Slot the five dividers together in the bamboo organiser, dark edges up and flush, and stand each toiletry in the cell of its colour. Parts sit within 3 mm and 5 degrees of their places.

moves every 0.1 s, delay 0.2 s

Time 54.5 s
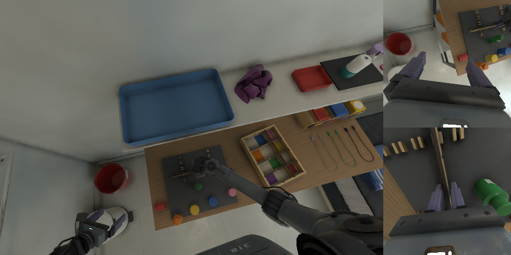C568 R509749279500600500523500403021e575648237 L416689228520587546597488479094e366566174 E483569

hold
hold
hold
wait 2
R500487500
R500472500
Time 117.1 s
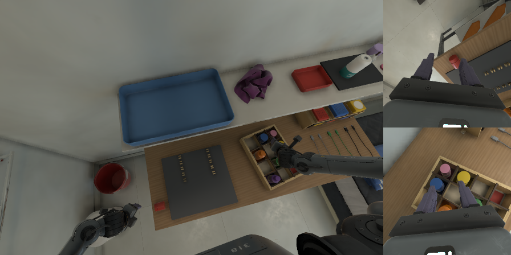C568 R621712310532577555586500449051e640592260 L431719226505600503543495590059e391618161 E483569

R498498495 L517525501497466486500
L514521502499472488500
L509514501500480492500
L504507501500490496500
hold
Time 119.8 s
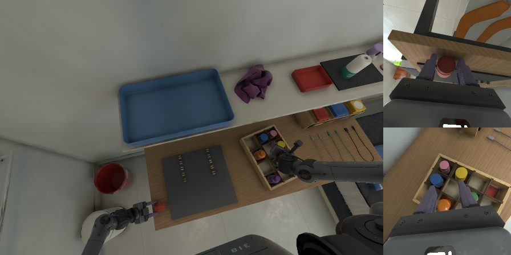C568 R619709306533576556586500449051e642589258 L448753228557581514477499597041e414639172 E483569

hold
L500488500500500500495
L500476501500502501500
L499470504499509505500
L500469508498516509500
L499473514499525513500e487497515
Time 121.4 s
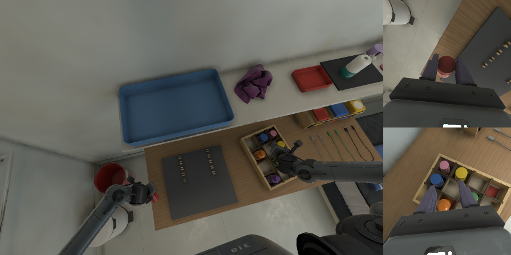C568 R619709306533576556586500449051e642590258 L445723251496600507585500552040e399633188 E483569

L502479526518532504500
L502483521515526502500
L502488515511519500500
L502493508506510499500
hold
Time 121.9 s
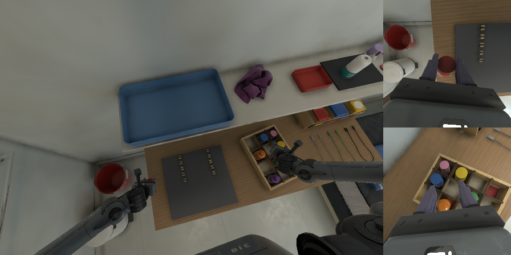C568 R619709306533576556586500449051e642590258 L447712264500592538600501498040e384619194 E483569

L500500501
hold
hold
hold
B500498499
B499493497
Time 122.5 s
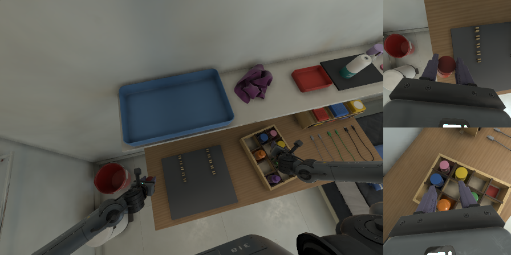C568 R619709306533576556586500449051e642590258 L447711265503591541600500492040e382617194 E483569

B497485494
B495477491
B493469488
B492462485
B491455482
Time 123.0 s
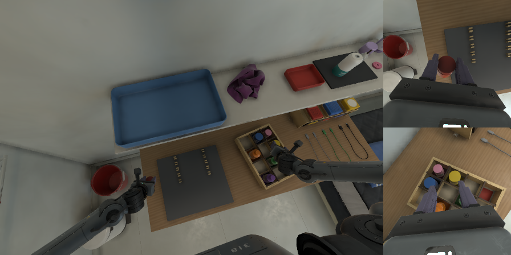C568 R619707310532576556587500451051e643587263 L448709266502591541600500494040e385615194 E483569

B490450480
B488445478
B487441477
B487437475
B486434474
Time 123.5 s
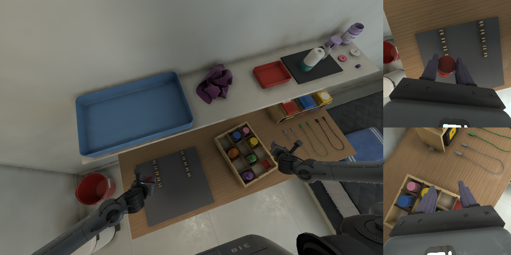C569 R617713304532576556587500450051e641593257 L445714262502591541600500494040e382621190 E483569

B485433473
B485433473
B486433473
B486433474
B486435475
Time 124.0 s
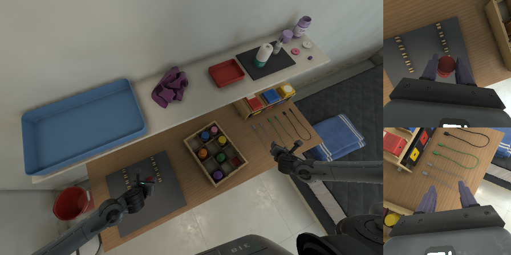C569 R617713303534576555586500448051e640593256 L445715264503591541600500492040e380621193 E483569

B487439476
B488443477
B489448479
B490453481
B491459484
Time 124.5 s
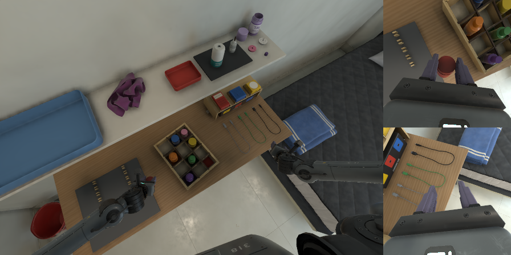C569 R627712305533576556586500449051e646592259 L454713265503591541600500492040e387619192 E483569

B493466486
B495473489
B496480492
B497488496
hold
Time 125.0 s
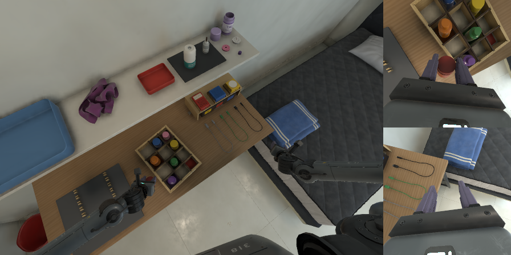C568 R621706307533576556586500450051e642586260 L449708265502591541600500493040e384614193 E483569

hold
hold
hold
L502500501
L509502505503500500500
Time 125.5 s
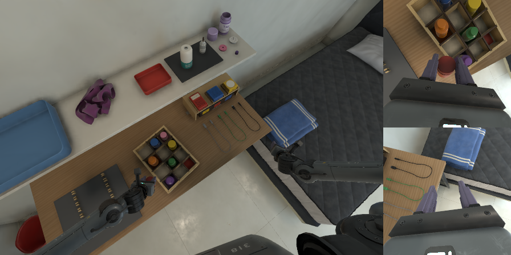C569 R618712305533576556587500450051e641592258 L446713263502591541600500493040e383619191 E483569

L520504512506500500500
L534507519510501499500
L543509525513501499500
L547510527514500499500
L549510528515500499500
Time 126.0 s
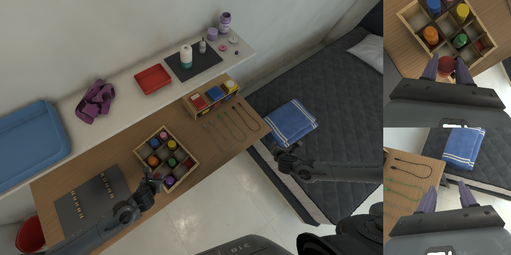C569 R618712305533576556587500450051e641592258 L457716269504586551600500493040e388625194 E483569

L549509528516501499500
L550510528515501499500
L548512526514501499500
L544514524513501499500
L530518516509500499500
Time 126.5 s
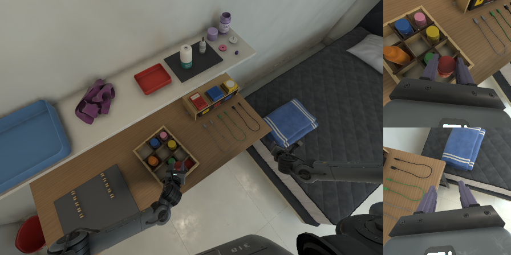C569 R618712305533576556587500450051e641592258 L484722285506569573600500492040e411641206 E483569

L516520508505500499500
L506513503
hold
L500500500500500500500
hold
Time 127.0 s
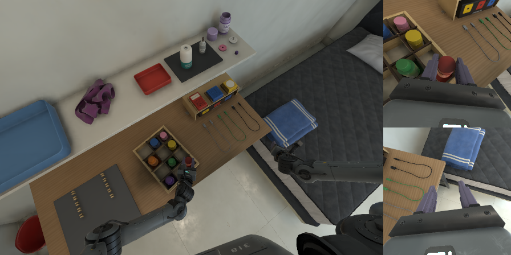C569 R618712305533576556587500450051e641592258 L495730291507559580600500491040e431647211 E483569

L500501500
L500503499
L500506498501501500500
L500509498
L499510500
L500514500
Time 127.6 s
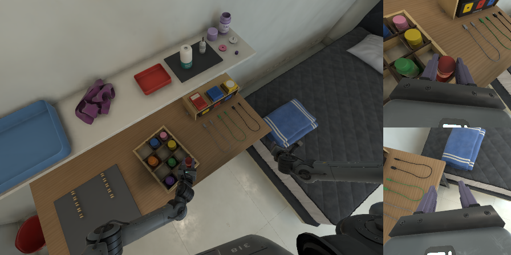C569 R618712305533576556587500450051e641592258 L495731290507559581600500491040e432647210 E483569

L500518500
L500519499
L500516500
L500512500
L500508500
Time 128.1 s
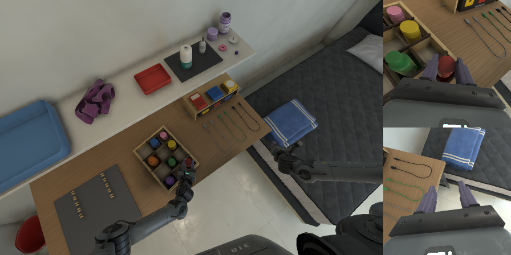C569 R618712305533576556587500450051e641592258 L495739290508558581600500490040e439648210 E483569

L500505500
L500502500500500500510
L500502500500500500509
hold
hold
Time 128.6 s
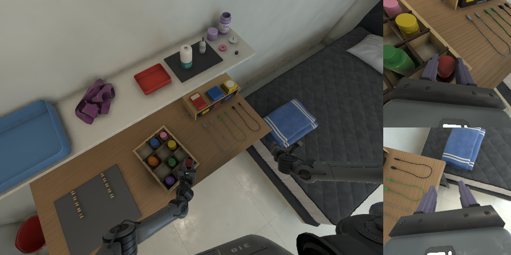C569 R618712305533576556587500450051e641592258 L495743290508558581600500490040e443649210 E483569

L500500500
hold
hold
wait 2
L499486499
L498470498499500500500
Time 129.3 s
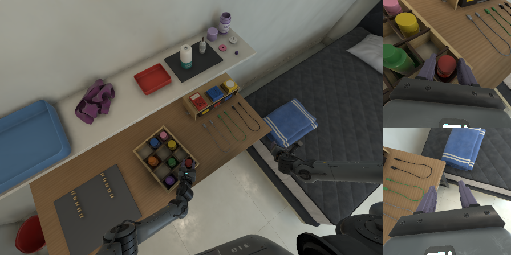C569 R618712305533576556587500450051e641592258 L495744290508558581600500490049e444649210 E483569

L490459494497500500500
L485454490496500501500
L479450485495500501500
L476448482494500500500
L471453479493500500500
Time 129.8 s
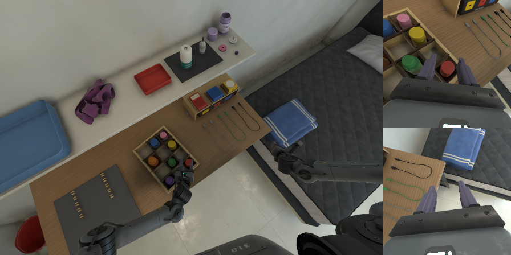C569 R618712305532576556587500450051e641592258 L491727287507562578600500490049e425646209 E483569

L467461477493500501500
L470476478493500501500
L476491482494500501500
L479501484495499501500
L479505484495499500500
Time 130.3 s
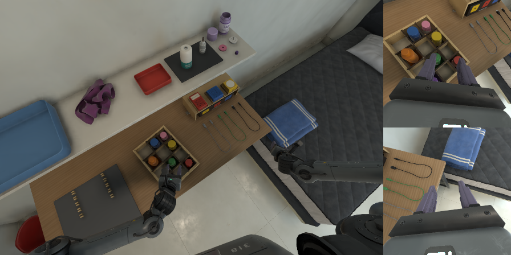C569 R618712305532576556587500450051e641592258 L476705276507572570600500490049e400635202 E483569

L484505489496500500500
L493502496
L500501500
hold
hold
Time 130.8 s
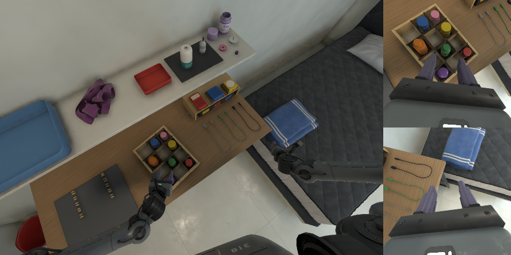C569 R618712305533576556587500450051e641592258 L467706269506577564600500491049e392629197 E483569

hold
hold
hold
hold
hold
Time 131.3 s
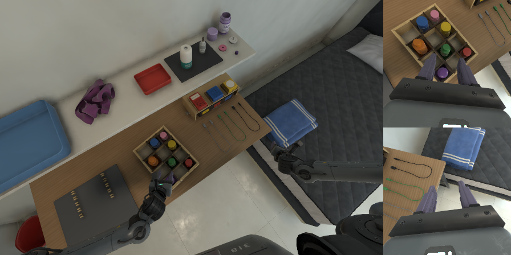C569 R618712305533576556587500450051e641592258 L467706269506577564600500491049e392629197 E483569

hold
hold
hold
hold
hold
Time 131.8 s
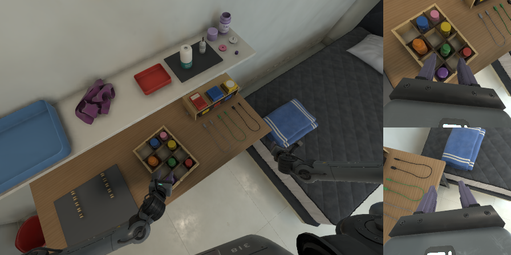C569 R618712305533576556587500450051e641592258 L467706269506577564600500491049e392629197 E483569

done
